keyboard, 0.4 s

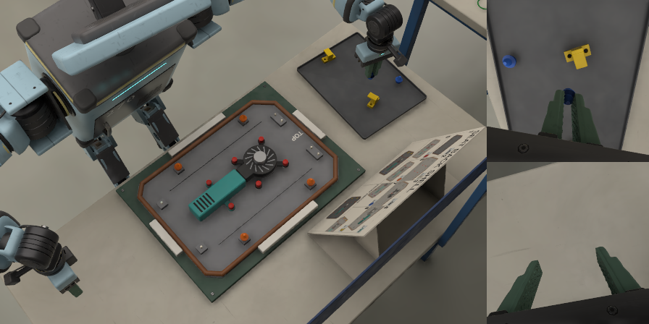R -445 1301 416, 0 100 0, -66 0 75, 70. L 333 1355 1045, 1 100 0, -92 1 -38, 11. Base. Camera 1438, -2 87 49, 100 3 0

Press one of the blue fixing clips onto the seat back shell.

L> a77 r11 s49 e6 x11
